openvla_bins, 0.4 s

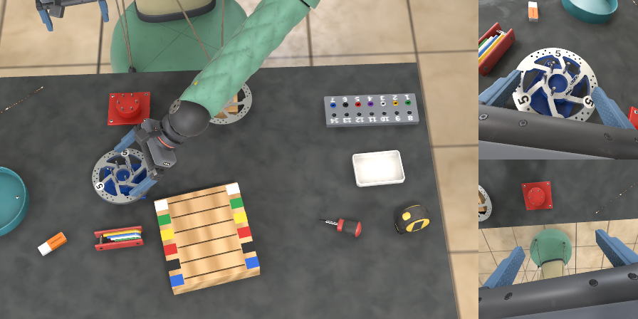R -349 -301 1663, 3 47 88, -98 18 -6, 110. L -251 22 1742, -70 55 46, -35 -82 45, 110. Camera 2391, -3 -48 -88

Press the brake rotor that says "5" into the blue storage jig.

128 127 128 128 128 128 255 128 128 130 128 129 128 254
